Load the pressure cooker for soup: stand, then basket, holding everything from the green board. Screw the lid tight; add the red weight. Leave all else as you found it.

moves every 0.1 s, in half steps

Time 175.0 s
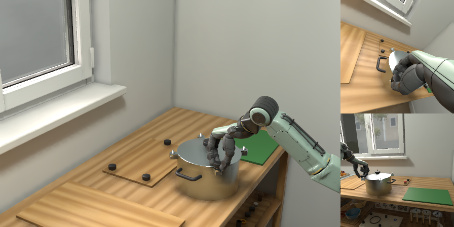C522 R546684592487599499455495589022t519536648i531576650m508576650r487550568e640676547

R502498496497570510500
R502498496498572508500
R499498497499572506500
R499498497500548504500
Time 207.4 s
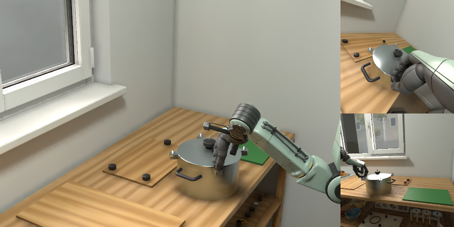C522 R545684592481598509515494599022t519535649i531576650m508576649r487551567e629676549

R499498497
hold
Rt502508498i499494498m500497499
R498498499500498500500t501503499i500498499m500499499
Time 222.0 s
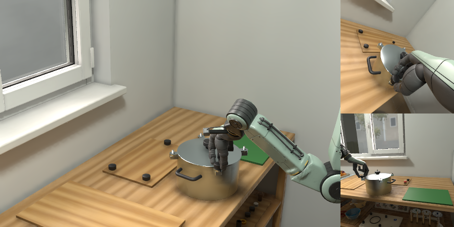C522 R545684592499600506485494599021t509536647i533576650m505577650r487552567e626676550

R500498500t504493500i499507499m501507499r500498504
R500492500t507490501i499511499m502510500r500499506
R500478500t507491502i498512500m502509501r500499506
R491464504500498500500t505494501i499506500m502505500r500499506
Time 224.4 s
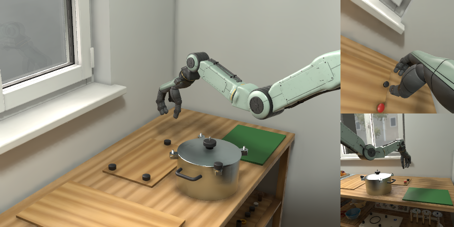C522 R506683696501600499429501570044t519524648i531588650m508588650r487548579e583637612

R517542538
R508532515
R503518504
hold
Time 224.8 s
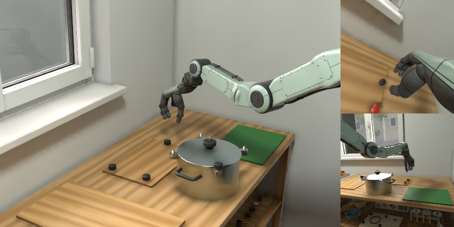C522 R508690702500600499429501570044t519524648i531588650m508588650r487548579e584635615

hold
hold
R500502500
R500512500e498510499
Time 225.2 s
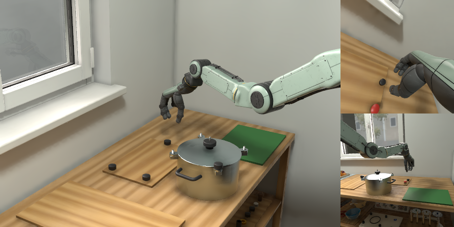C522 R509690702500600500429500570044t519524648i531588650m508588650r487548579e584635615

R500528500e498528499
R500542500e498540499
R500548500e498542499
R500546500e498540499
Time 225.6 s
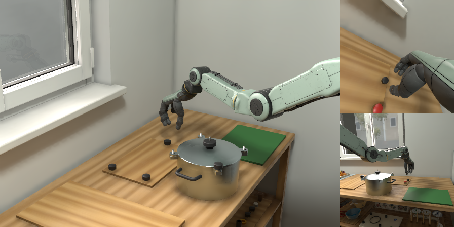C522 R509699702500600500429500570044t519524648i531588650m508588650r487548579e584642615

R500540500e498540499
R500528500e498540499
R500512500e498524499
hold
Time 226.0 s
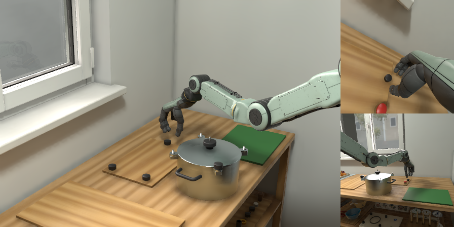C522 R509705702500600500429500570044t519524648i531588650m508588650r487548579e584650615

hold
hold
hold
R485524499t500501500i500497500m500498500
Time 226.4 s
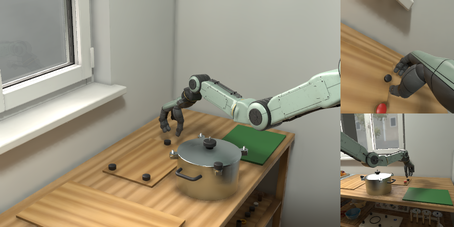C522 R508705702500600500429500570044t519524648i531588650m508588650r487548579e584650615

R472544497t500505500i500494500m500495500
R478550495i500494500
R488544496t500504500i500494500m500495500
R496528498t500504500i500494500m500495500
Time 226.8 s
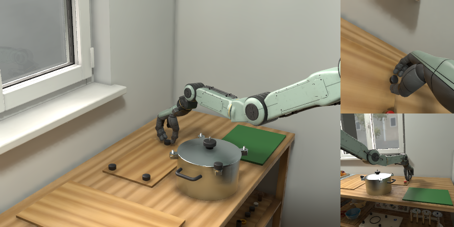C522 R504715701500600499429501570034t519529648i531581650m508583650r487548579e581646616

R500512500i500494500m500495500
R500504500t500504500i500494500m500495500
Rt500504500i500494500m500495500
Rt500504500i500493500m500495500
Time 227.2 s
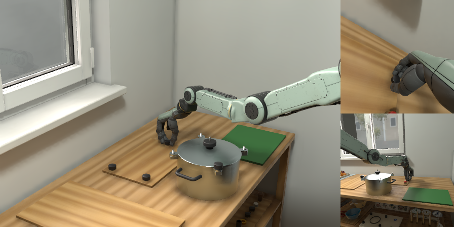C522 R504716701500600500429500570024t519532649i531574651m508577650r487548579e581645616

Rt500499500i500499499m500495500
Rt501504499i499497499m500499499
Rt501509498i499496498m500498498r500500497
Rt501512497r500500496
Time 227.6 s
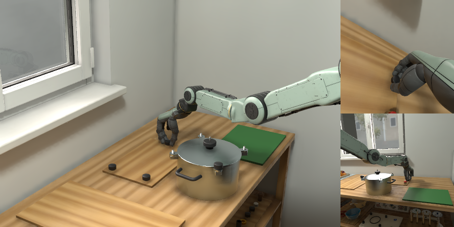C522 R504716701500600500429500570023t519532649i531573650m508575650r487548579e581645616

Rt501509498
Rr500500497
Rt501507499m500497499r500500497
R500498500i499495499r500500497
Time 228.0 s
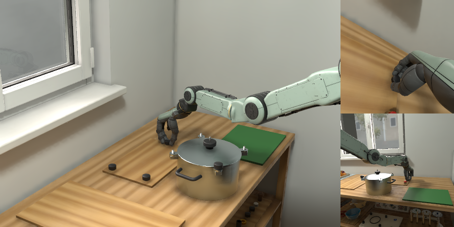C522 R504717701500600500429500570022t519533648i531573650m508575650r487548574e581645616

R500492500r500501497
R500482500r500501497e500484500
R500470500t501508498r500501497e498466499
R500460500m500496499r500501497e500460500
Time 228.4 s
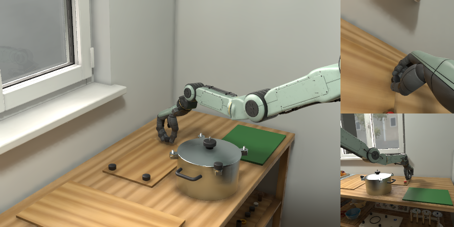C522 R504712701500600500429500570022t519533649i531573651m508575650r487549570e581642616

R501452498t501509498e501466498
R501454498i499494498r500501498e501464498
R500458500r499502499e500460500
R500464500e500460500
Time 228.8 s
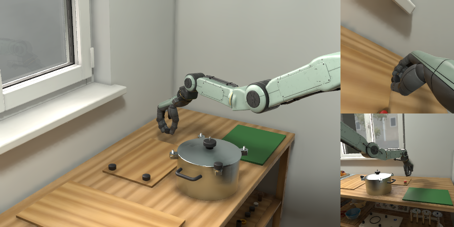C522 R504702701500600500429500570021t519534648i531572650m508575650r486551568e581634616

R500462500e500460500
R500460500e500460500
R500458500m500496498e500462500
R500462500e500462500
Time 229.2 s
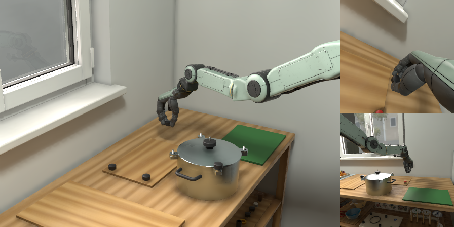C522 R504694701500600500429500570021t519534648i531572650m508575650r486552568e581625616

R500464500t502509498e500462500
R500466500e500462500
R500464500e500462500
R500462500e500462500
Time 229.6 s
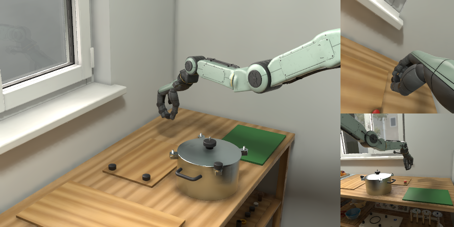C522 R504686701500600500429500570021t520533648i531572650m508575649r486552568e581617616

R500462500e500462500
R500462500e500462500
R500464500e500462500
R500472500e498460499
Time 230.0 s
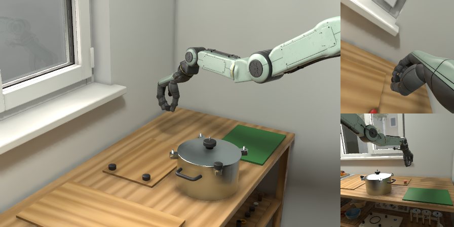C522 R504677701500600500429500570021t520533648i531572650m508575649r486552568e581608616

R501482498e497468501
hold
R500500500
hold
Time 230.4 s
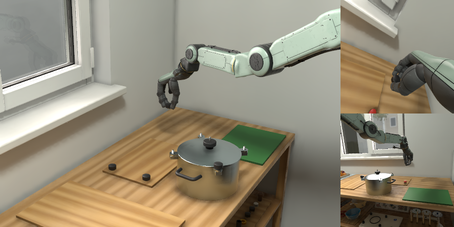C522 R504675701500600500429500570021t520533648i531572650m508575649r486552568e581604616

hold
hold
R514494482501488498500
R525492463501476498500
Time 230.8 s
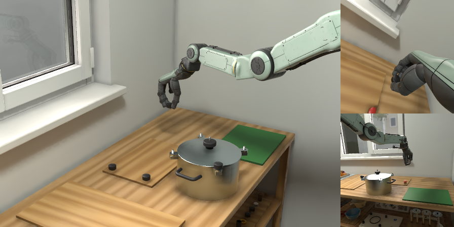C522 R506675699501600500425500566021t520533648i531572650m508575649r486552568e582607615

R534494450500464500500
R538490443499450502500
R541490442498442499500
R538492447498440499500
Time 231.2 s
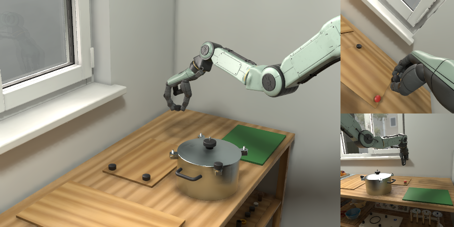C522 R514672687500600501406500534021t520533648i531572650m508575649r486552568e591618609

R536492451498440499500
R534492450496440498500
R534494450496440498500
R533494452497440501500
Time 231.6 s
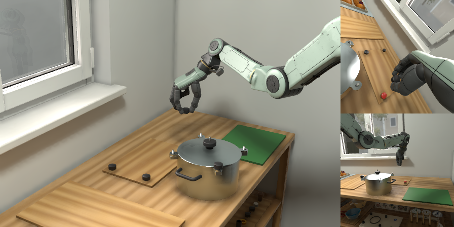C522 R521671676500600502401500489021t520533648i531572650m508575649r486552568e595620610

R533494452497440501500
R533496452496440498500
R535502448497440496500t500510498
R537508445498440499500
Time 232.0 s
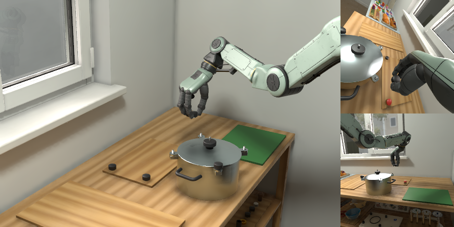C522 R529671665500600501415501447021t519534648i531572650m508575649r486552568e596619611

R536518447498444499500
R532530454496452498500
R523538467496464498500
R513536484499478497500
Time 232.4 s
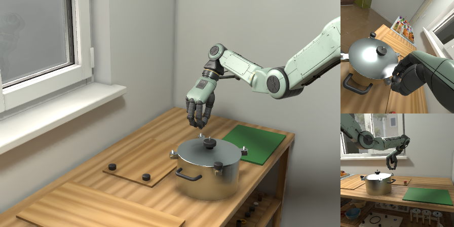C522 R535678656500600501437500423021t519534648i531572650m508575649r486552568e596620610

R504524496499488497500
R501510498
hold
hold
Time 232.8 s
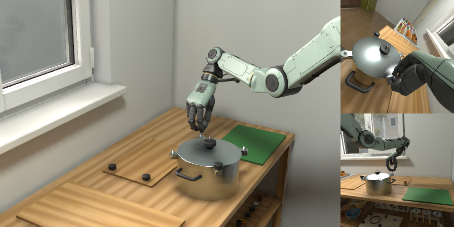C522 R535680656501600500439500421021t519534648i531572650m508575649r486552568e595619611

Rt502510498
R498502499
R499506497
R501510498
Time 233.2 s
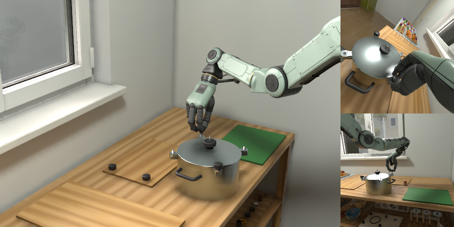C522 R535681656501600500439501421021t519534649i531572650m508575649r486552568e595619610

R503510499
R501510498
R500510500
R500510500
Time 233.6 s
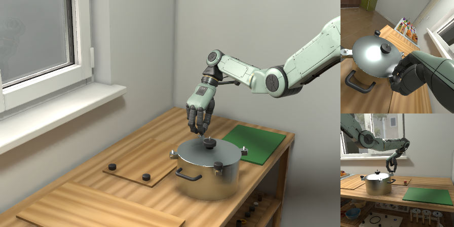C522 R535682656501600500439500421021t519534649i531572650m508575649r486552568e595619611

R500500500
hold
hold
hold
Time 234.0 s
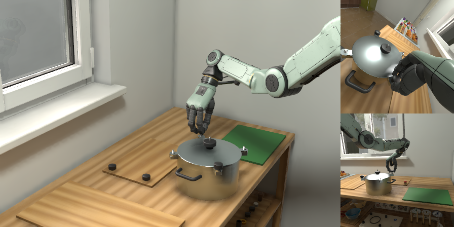C522 R535682656501600500439500421021t519534649i531572650m508575649r486552568e595620610

hold
hold
R497502501
R497504501499500502500
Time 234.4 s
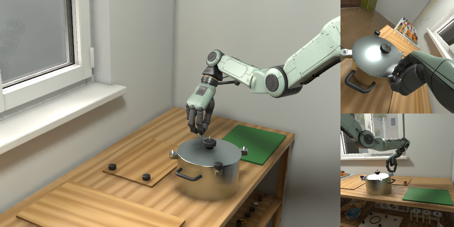C522 R535682656500600500439500421021t519534649i531572650m508575649r486552568e595619611

R498504499
R502502496
hold
R504504497
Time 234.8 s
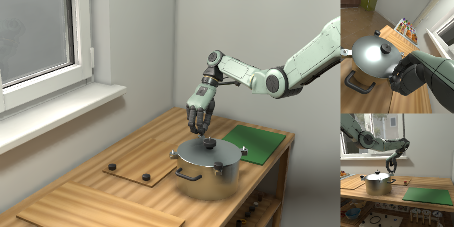C522 R535683655500600500439500421021t519534649i531572650m508575649r486552568e595620610

hold
R504498502
R503498504
R502500505
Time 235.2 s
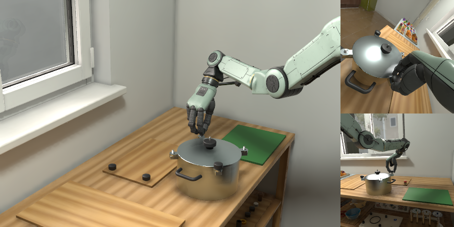C522 R535683655500600500439500421021t519534648i531573650m508576649r486552568e595620610

R500500504t503509498
R498498504
hold
R497500501
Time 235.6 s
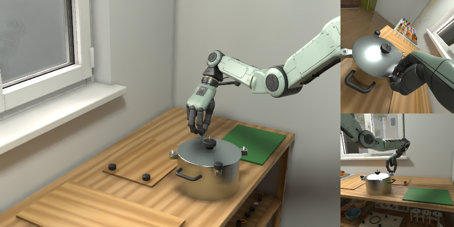C522 R535683656500600499439500421021t520534649i531573650m508576649r486552568e595619611

R500500500
R503500499
hold
hold
hold
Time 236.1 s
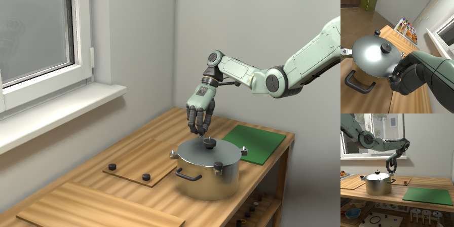C522 R535683655500600500439500421021t520534649i531573650m508575649r486552568e595620610

R502504501
R502506501
R500508500
R500508500
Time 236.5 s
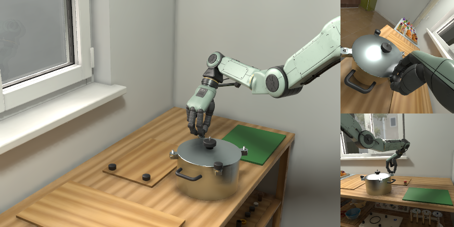C522 R535684655500600500439500421021t520534649i531573650m508575649r486552568e595620611

R502504501
hold
hold
R502502501500512500500
R502502501500526500500t500509497m500496499
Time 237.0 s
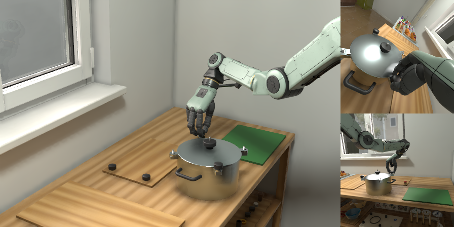C522 R535684655500600499434499425021t520534648i531573650m508575649r486552568e596620610

R502500501500548500500
R502502501501568498500
R502502501503578499500
R502500501502580501500
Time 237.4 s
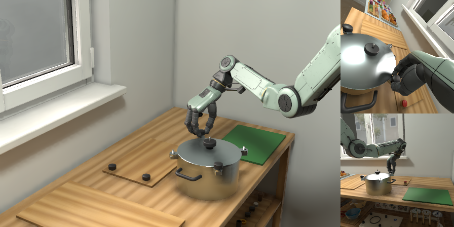C522 R535684655500600500406500466021t519534648i531573650m508576650r486552568e604632599

R501500503500578500500
R501502503500578500500
R502500501502576501500
R502500501502572501500
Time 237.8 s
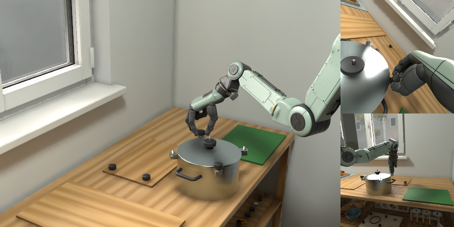C522 R535684655499600499403500523021t519534648i531573650m508576650r486552568e611641584

R501500503501568498500
R501500503501566498500
R502500501503566499500
R502500501503564499500
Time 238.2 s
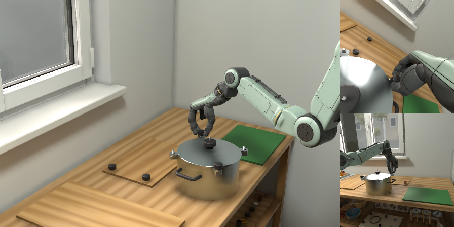C522 R535684656500600500426500568021t519534648i531573650m508575650r486552568e613645574

R502500501500562500500
R502500501500560500500
R502500501501560498500
R502500501499562497500
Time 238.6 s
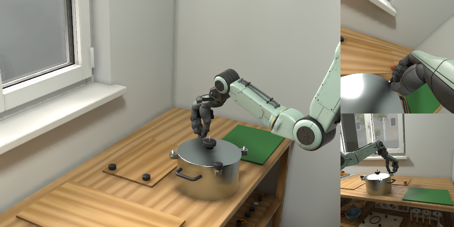C522 R535685656499600500465500594021t520534648i531573650m508575650r486552568e612645570

R502500501498566499500
R502500501500568500500
R502500501500570500500
R502500501499572497500
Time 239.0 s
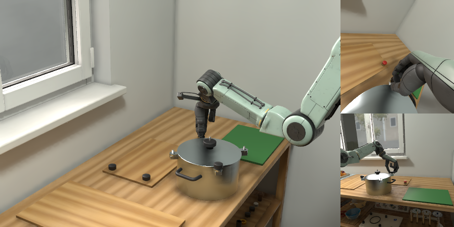C522 R535685656499600501517500599021t520534648i531573650m508575649r486552568e604643572

R502500501497574496500
R502500501498576499500
R502500501498576499500
R503498499498576499500
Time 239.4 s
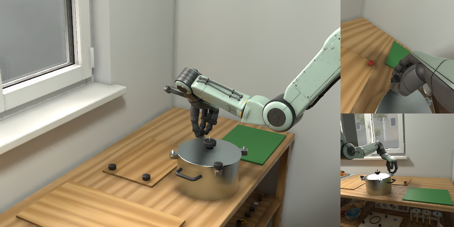C522 R535685656500600500568500573021t519533648i531572650m508575649r486552568e589635580

R503500499498578499500
R502498501498572499500
R503498499498544499500
hold
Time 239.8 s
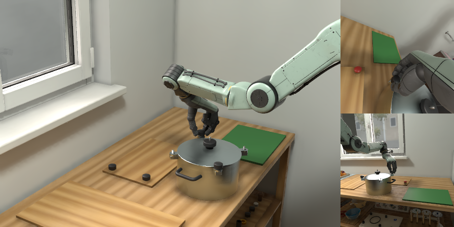C522 R535685656501600500592499538021t519533648i531572650m508574649r486552568e578624589

Rt502511498m499498499
hold
R500498500501498503500t501508499i499496499m500498500
R498498499501496503500t500503499i500499499m501500500
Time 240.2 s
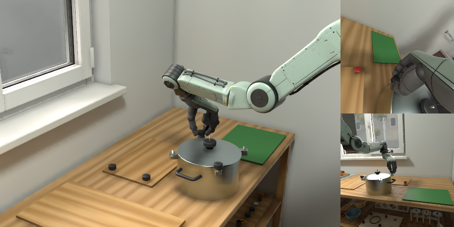C522 R535684656500600500592500538021t520533649i531572650m508575650r486552568e578623589

R497500496500494500500t499500500i500501500m501500500
R497500496500490500500t500499500m500501500
R498500499499482502500t499499500
R498500499499464502500t500498500i499500500m500501500
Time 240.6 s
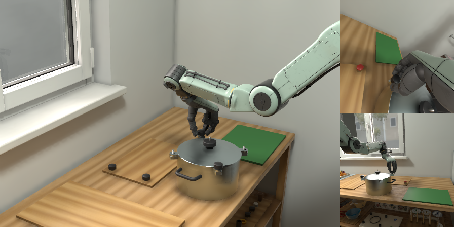C522 R535684656500600499587500549025t520532649i531574650m508576650r486552568e580626587

R498500499502446501500t500497500i500502500m500503500
R501500498502434501500i500503499m500504499
R501500498500428500500
R500500500500426500500t500501500m500501500
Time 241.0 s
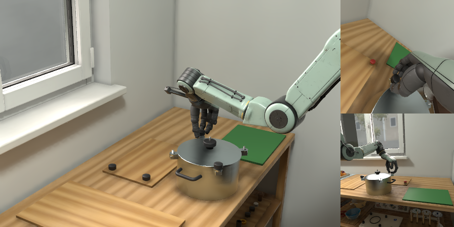C522 R535684655500600499552501585031t520529649i531578650m508580649r486552568e591636579

R500500500502426501500
R503500499502426501500
R503500499502428501500i500501500m500501500r500499503
R502500501501430503500i500503500r500498505
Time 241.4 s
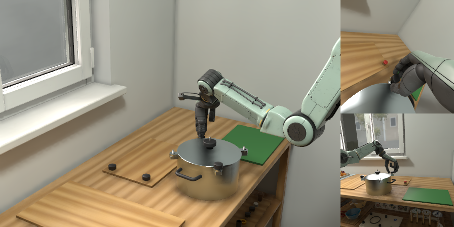C522 R535684655501600500498500600030t520530649i531579650m508580649r486551569e604643572

R500502500499432502500
R500502500499434502500r501499504
R502500501501438503500m500501500r501499505
R502500501501440503500r501499505
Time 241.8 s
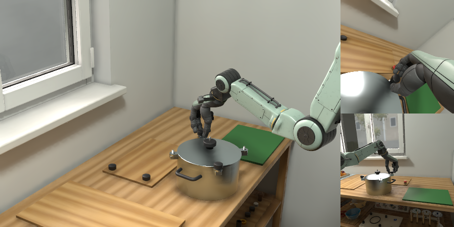C522 R535684655500600500451500587032t520530649i531581650m508581649r487549576e612645570

R500500500500440500500r500499504
R499500502500438500500r500499503
R501500503499438502500
R501502503499440502500
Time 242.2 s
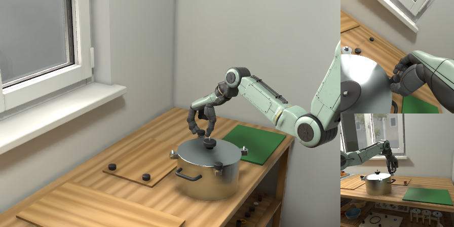C522 R535684655500600501416500555032t520530649i531581650m508582649r487548579e614645574

R502502501498438499500
R502500501498434499500
R501500503497432501500
R499500502497430501500
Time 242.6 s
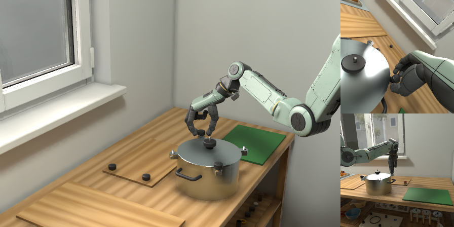C522 R536685656500600500400500507032t520530649i531581650m508582649r487548579e611641584

R500500500500426500500
R502500501500426500500
R501500503498426499500
R499498502498426499500
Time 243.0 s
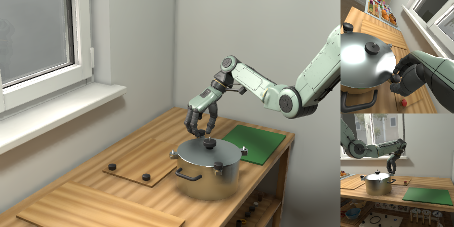C522 R536685656499600501412499452032t520530649i531581650m508582649r487548579e605632599

R500498500499428497500
R498498499499430497500
R498498499500434500500
R500498500500440500500
